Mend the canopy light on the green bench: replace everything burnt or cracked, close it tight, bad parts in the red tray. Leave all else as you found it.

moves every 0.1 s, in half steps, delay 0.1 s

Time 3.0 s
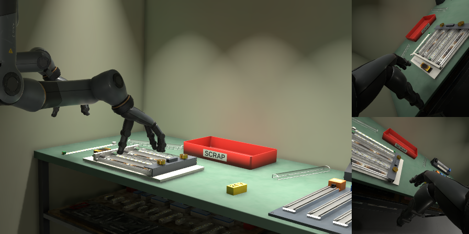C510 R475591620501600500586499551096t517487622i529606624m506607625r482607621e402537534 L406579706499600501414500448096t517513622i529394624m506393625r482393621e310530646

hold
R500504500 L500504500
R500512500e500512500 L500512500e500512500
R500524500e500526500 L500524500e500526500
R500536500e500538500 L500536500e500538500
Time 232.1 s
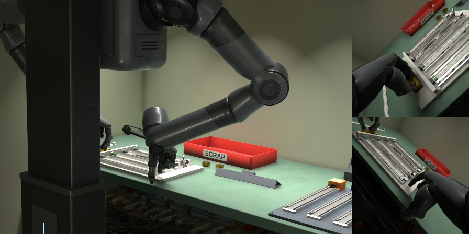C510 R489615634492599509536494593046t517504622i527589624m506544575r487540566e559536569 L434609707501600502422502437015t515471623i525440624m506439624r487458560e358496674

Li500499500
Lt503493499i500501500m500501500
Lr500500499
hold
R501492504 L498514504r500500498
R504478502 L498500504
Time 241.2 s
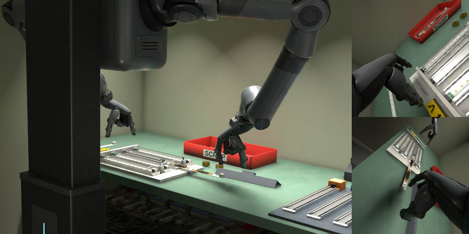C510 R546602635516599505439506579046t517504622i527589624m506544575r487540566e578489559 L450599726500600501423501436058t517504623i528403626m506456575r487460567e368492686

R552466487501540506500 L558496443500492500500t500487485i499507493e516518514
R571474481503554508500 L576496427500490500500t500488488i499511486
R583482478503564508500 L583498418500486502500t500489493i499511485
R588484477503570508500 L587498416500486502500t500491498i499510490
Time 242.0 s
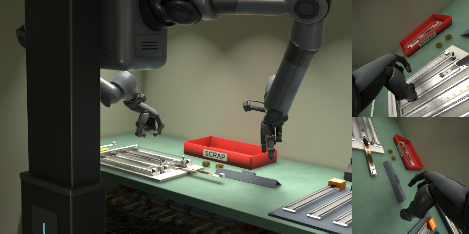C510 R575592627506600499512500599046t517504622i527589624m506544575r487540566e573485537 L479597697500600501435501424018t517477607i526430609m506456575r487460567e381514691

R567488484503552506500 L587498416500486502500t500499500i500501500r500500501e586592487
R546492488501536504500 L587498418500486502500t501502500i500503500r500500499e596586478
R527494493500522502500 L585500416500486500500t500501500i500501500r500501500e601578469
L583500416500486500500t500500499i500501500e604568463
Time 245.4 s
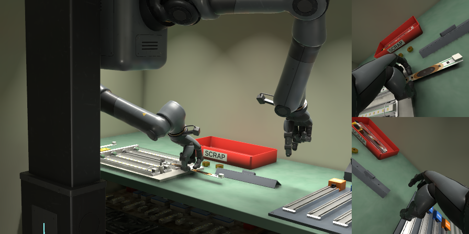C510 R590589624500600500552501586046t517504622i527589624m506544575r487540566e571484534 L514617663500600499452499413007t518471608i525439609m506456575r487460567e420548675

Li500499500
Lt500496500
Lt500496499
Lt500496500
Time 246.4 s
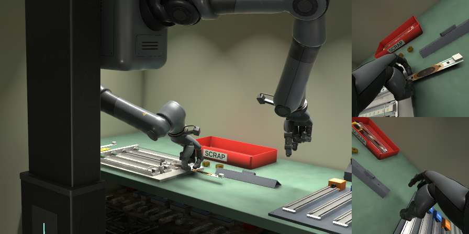C510 R590589624500600500552501586046t517504622i527589624m506544575r487540566e571484534 L514617663500600499452499413003t517467607i525439609m506456572r487460564e420548675

Lm500500497
Lm500500497r500500497
hold
Lm500500497r500499498
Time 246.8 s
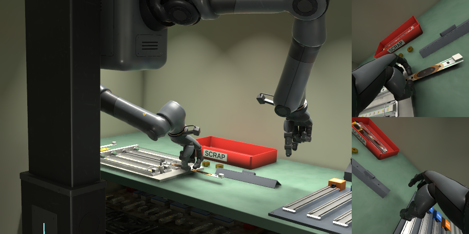C510 R590589624500600500552501586046t517504622i527589624m506544575r487540566e571484534 L514617663500600499452499412003t517467607i525439609m506456569r487460561e420548675

hold
hold
L505500495m500499499r500499499
L514498488
L527498475
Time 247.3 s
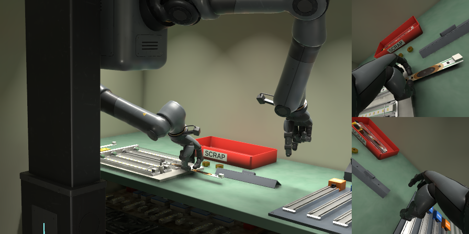C510 R590589624500600500552501586046t517504622i527589624m506544575r487540566e571484534 L514617663500600499452499412003t517467607i525439609m506456566r487459559e421548675

L539498465
L543498461e547508480
L543498463e547504480
L543498465
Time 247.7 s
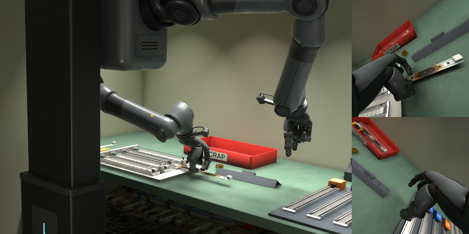C510 R590589624500600500552501586046t517504622i527589624m506544575r487540566e571484534 L522617656500600499452499412004t517467607i525440609m506455565r487458558e428550671

L539498467
L530498474
L521498480
L509500491
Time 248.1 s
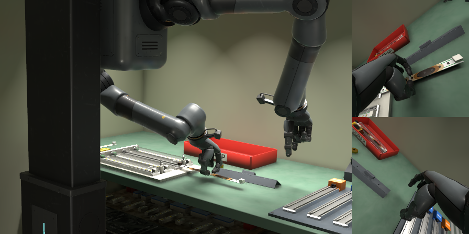C510 R590589624500600500552501586046t517504622i527589624m506544575r487540566e571484534 L530617649500600499452499412004t517468607i525440609m506455565r487458558e437551665

L502500498
hold
hold
hold
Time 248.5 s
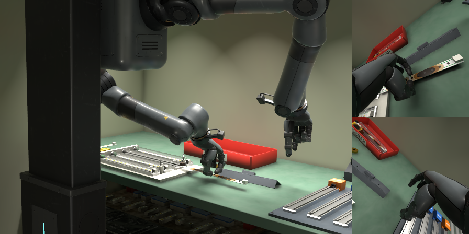C510 R590589624500600500552501586046t517504622i527589624m506544575r487540566e571484534 L531617648500600499452499412004t517468608i525440609m506455565r487458558e438552664

L502488498
L504474497
L504454497
L506442501e504492515
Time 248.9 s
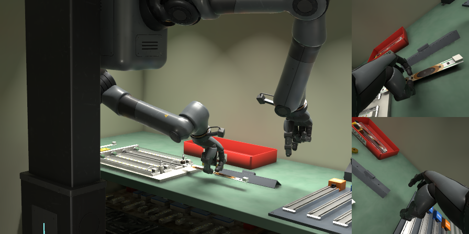C510 R590589624500600500552501586046t517504622i527589624m506544575r487540566e571484534 L532614648500600499452499412004t517468608i525440609m506455565r487458558e438551665

L509442523502500498500e505486527
L515454552504502497500
L523476586504502497500
L528494608505500495500
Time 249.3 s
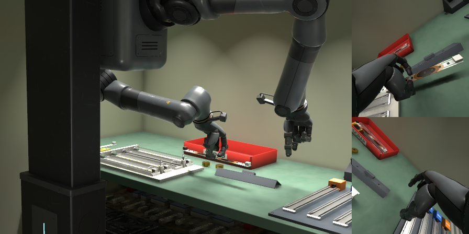C510 R590589624500600500552500586046t517504622i527589624m506544575r487540566e571484534 L534603653502600501451501413004t517468608i525440609m506455565r487458558e439549669

L529502619507500493500t502496498e497474542
L529502617507502493500e501470540
L531500619507502493500e504472535
L531500617505502493500e508474529
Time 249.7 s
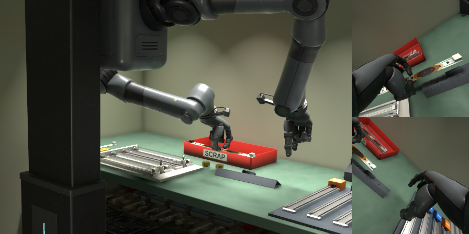C510 R590589624500600500552501586046t517504622i527589624m506544575r487540566e571484534 L540602677505600505451507413004t517468608i525440609m506455565r487458558e438544678

L531502617505502493500e513476524
L531502617507500493500e518476520
L529502617507500493500e524476515
L530504615507502493500e529476510
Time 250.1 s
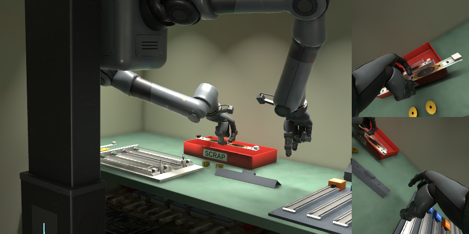C510 R590589624500600500552501586046t517504622i527589624m506544575r487540566e571484534 L547602703510599509450513414004t517468608i525440609m506455565r487458558e441538683

L527514600505502495500e534484498
L522530579505500495500e540492487
L513544544
L504552513
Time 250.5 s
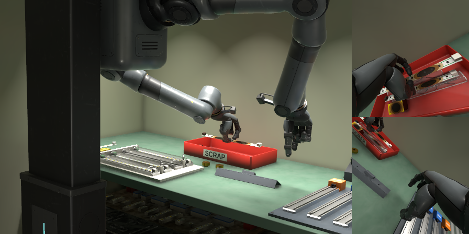C510 R590589624500600500552501586046t517504622i527589624m506544575r487540566e571484534 L553605725514598513450518415004t517468608i525440609m506455565r487458558e449534683

L499546496
L497532496
L498514498
hold
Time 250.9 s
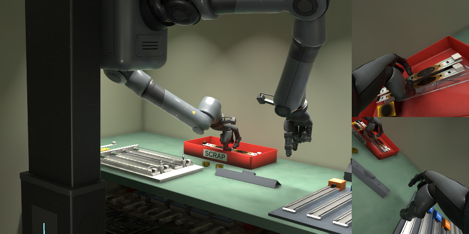C510 R590589624500600500552501586046t517504622i527589624m506544575r487540566e571484534 L553614726514598513450519415004t517468608i525440609m506455565r487458558e454536678

hold
hold
Lt501498499i500501499
Lt501500500i500501500
L500500500t500501500i500499500
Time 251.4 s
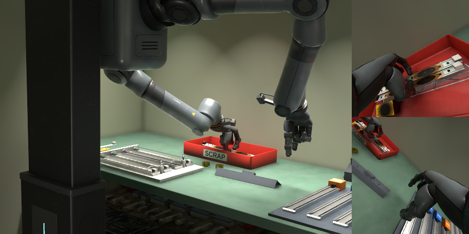C510 R590589624500600500552501586046t517504622i527589624m506544575r487540566e571484534 L553615726514598513450519415004t517468608i525440609m506455565r487458558e454536678

Lt500502500i500498500
Lt499503500i500497500
Lt500505500i501495500m500501504r500501504
Lm500500506r500501505
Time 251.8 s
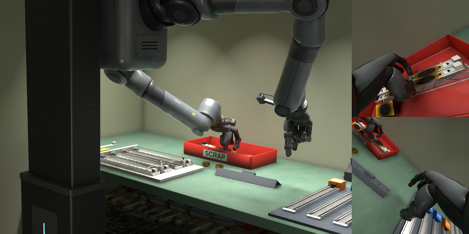C510 R590589624500600500552501586046t517504622i527589624m506544575r487540566e571484534 L553615726514598513450519415006t518469608i525438609m506455565r487458558e454536677

Lt500503500i500497500m500500506r500501506
Lm500500505r500501505
Lm500501504
L500494500
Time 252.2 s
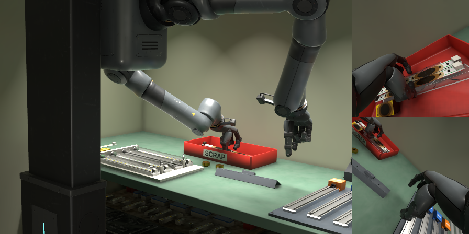C510 R590589624500600500552501586046t517504622i527589624m506544575r487540566e571484534 L553615726514598513450519415012t518473608i526434609m506456572r487459565e454536677

L500484500
L500462500
L500440500
L488430502500498500500e462482542
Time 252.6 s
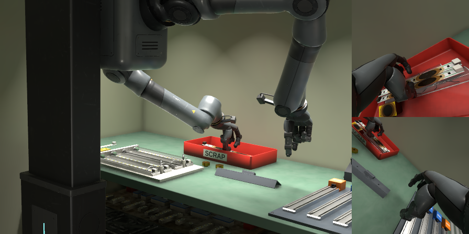C510 R590589624500600500552501586046t517504622i527589624m506544575r487540566e571484534 L554611726514598513450519415012t517474608i526434609m506457574r487460566e452536680

L469438506498492500500
L440458510496482501500
L409482515496470501500
L387498516496464501500
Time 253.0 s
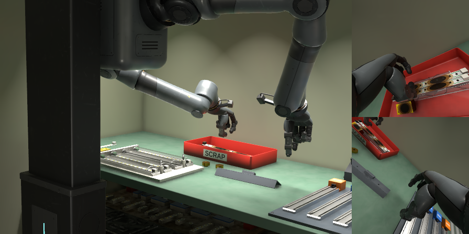C510 R590589624500600500552501586046t517504622i527589624m506544575r487540566e571484534 L547598727514598513456518412012t517474608i526434609m506457574r487460566e442533688

L379502517494462501500e416510511
L379502519494460501500e418504508
L379502519494460501500e421504500
L379502519494460503500e422502496
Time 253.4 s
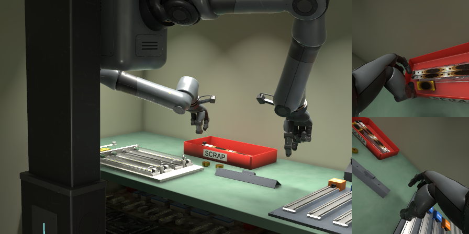C510 R590589624500600500552501586046t517504622i527589624m506544575r487540566e571484534 L522597731510599513482514403012t517474608i526434609m506457574r487460566e424536690

L377504518494460503500e424500494
L377504518494460501500e427496491
L379502519494460501500e429492487
L379502519494460501500e433490487
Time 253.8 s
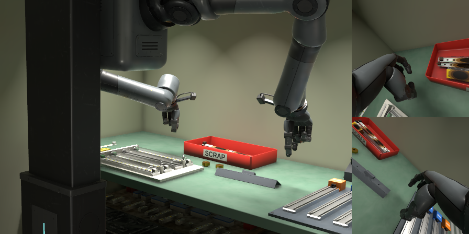C510 R590589624500600500552501586046t517504622i527589624m506544575r487540566e571484534 L496598734507599511510510401012t517474608i526434609m506457574r487460566e407535688

L379504519494460503500e435488486
L379504519494462503500e438484484
L379502519494460501500e438480484
L381502519494460501500
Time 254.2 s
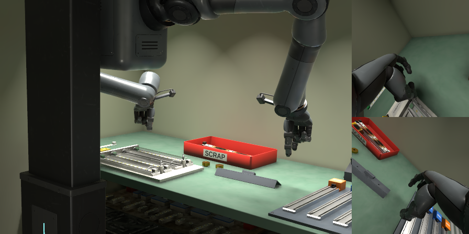C510 R590589624500600500552501586046t517504622i527589624m506544575r487540566e571484534 L470598738504600508538506408012t517474608i526434609m506457574r487460566e392532685

L379502519494460501500
L379500519496462503500
L379500519496462503500e452470484
L381500519494462501500e456468484
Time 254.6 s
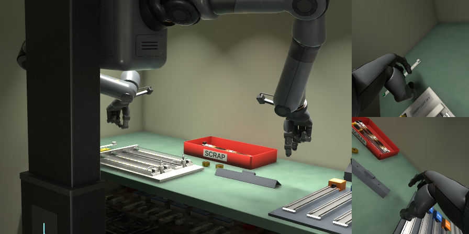C510 R590589624500600500552501586046t517504622i527589624m506544575r487540566e571484534 L444598742502600504563502422012t517474608i526434609m506457574r487460566e380528681

L381502519494462501500e460470485
L401516516496468501500
L436538510498478502500
L465546504498488502500
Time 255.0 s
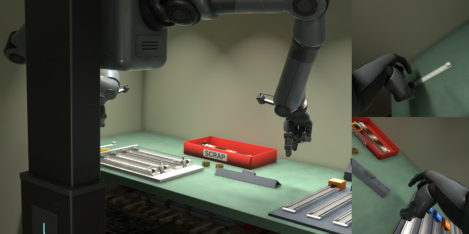C510 R590589624500600500552501586046t517504622i527589624m506544575r487540566e571484534 L419599746501600501581499442012t517474608i526434609m506457574r487460566e371522677

L488540500
L500524500
L502510498
hold
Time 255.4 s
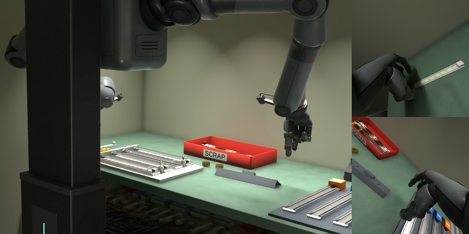C510 R590589624500600500552501586046t517504622i527589624m506544575r487540566e571484534 L415608746501600499584499446012t517474608i526434609m506457574r487460566e373525676

hold
hold
hold
L502510502t500502500i500498500
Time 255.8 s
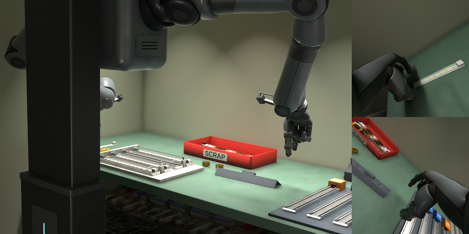C510 R590589624500600500552501586046t517504622i527589624m506544575r487540566e571484534 L415608746501600500584499446012t517474608i526434609m506457574r487460566e373526676

L501522504
L505538507502500500500
L505550509
L503550506502500500500
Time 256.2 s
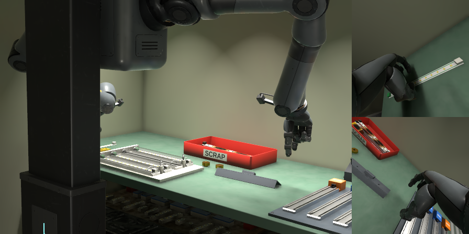C510 R590589624500600500552501586046t517504622i527589624m506544575r487540566e571484534 L416614747500600500584500446015t517475608i526432609m506457574r487460566e375528676

L502538502e518514502
L500526500
L500516500
L500510498
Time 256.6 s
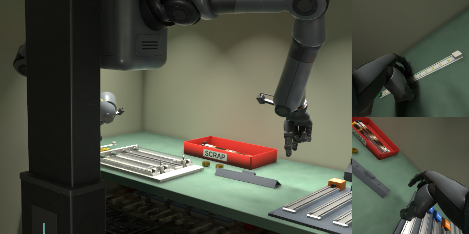C510 R590589624500600500552501586046t517504622i527589624m506544575r487540566e571484534 L416622748500600501584500446015t517475608i526432609m506457574r487460566e379532676

L500506498
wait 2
Lt500495501i500504501
Lt500495500
Li500504500
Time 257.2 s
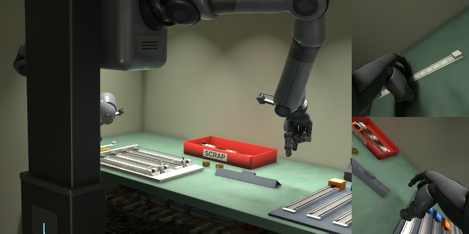C510 R590589624500600500552500586046t517504622i527589624m506544575r487540566e571484535 L416622748500600501584501446014t517475607i526432608m506457574r487460566e380532676

Li500505500
L500504498
Lt500499501i500504501
Lt500498501i500504501
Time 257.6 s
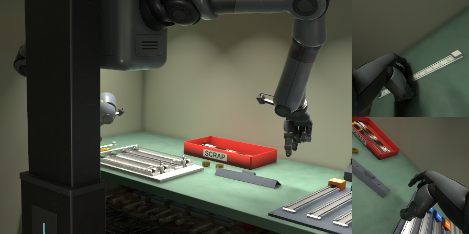C510 R590589624500600500552501586046t517504622i527589624m506544575r487540566e571484534 L416622748500600501584501446006t518470607i525438608m506457574r487460566e380532676

Li500504501
Lt500497500i500505500
Lt500500499i500501499
Lt500498498i500503498m500500497r500500498
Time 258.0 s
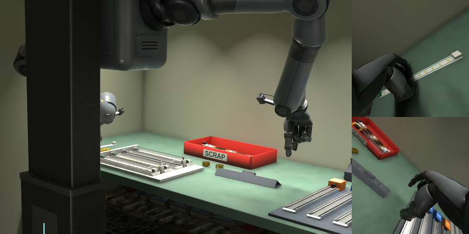C510 R590589624500600500552500586046t517504622i527589624m506544575r487540566e571484534 L416621748500600501584501446004t517469608i525441610m506457574r487460566e380532676

Lr500500497
Lt501496499i500504499m500500497
Lm500500497r500500497
hold
